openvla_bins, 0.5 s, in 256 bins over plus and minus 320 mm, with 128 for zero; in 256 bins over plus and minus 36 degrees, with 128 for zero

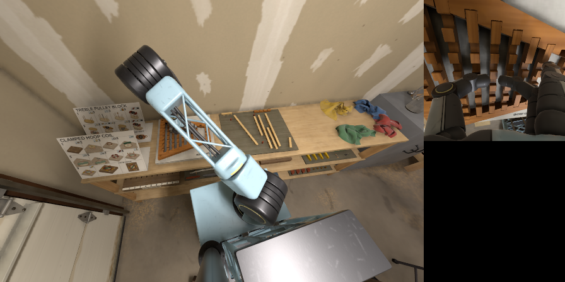R -223 -65 1076, 13 53 84, 98 -19 -4, 14, tips 0 -20 157, 30 106 172, 0 18 160, -30 96 175. Base. Head -16 57. Camera 930, 0 -54 -84

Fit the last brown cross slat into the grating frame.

149 119 114 127 117 115 37 128 126 128 128 132 125 128 130 128 128 137 122 128 128 128 128 128
